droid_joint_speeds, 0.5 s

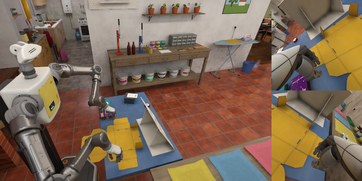R joints 29 53 -68 121 18 -75 78, 504 -218 847, -17 -2 -98, 98 -2 -17, 20, tips 16 33 134, 25 69 136, 6 69 135, -11 69 131. L joints 55 53 -102 126 19 -77 116, 471 177 849, -17 0 -98, -97 -18 17, 20, tips 16 -32 134, 25 -68 135, 6 -69 135, -11 -69 131. Torso joints 833. Base. Camera 570 -867 1821, 11 83 -54, 99 -13 0

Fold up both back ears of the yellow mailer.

[-0.18, -0.05, -0.06, -0.12, -0.21, 0.12, 0.07, 0.80, 0.000, 0.000, 0.000, 0.000, 0.000, 0.000, 0.000, 0.000, 0.000, 0.000, 0.000, 0.000, -0.19, -0.08, -0.07, -0.13, -0.22, 0.01, 0.11, 0.81, 0.000, 0.000, 0.000, 0.000, 0.000, 0.000, 0.000, 0.000, 0.000, 0.000, 0.000, 0.000, 0.000, 0.000, 0.000, 0.000]
